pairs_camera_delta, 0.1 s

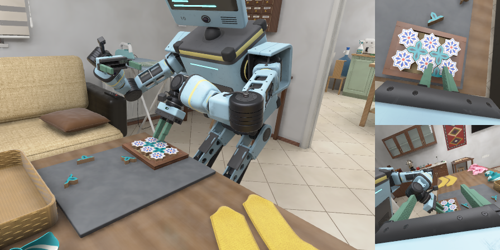R -232 -210 977, 70 35 -63, -71 27 -65, 110. L -106 43 972, -43 90 -2, -66 -30 69, 24. Base. Camera 442, 6 -93 -35

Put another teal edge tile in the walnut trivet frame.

R: position x=+0 y=+0 z=+0 | L: position x=-5 y=-7 z=-12 rotation rx=-0.3 ry=+2.7 rz=+1.3 grip=+5 | base forward=+0 left=+0 turn_left=+0.0
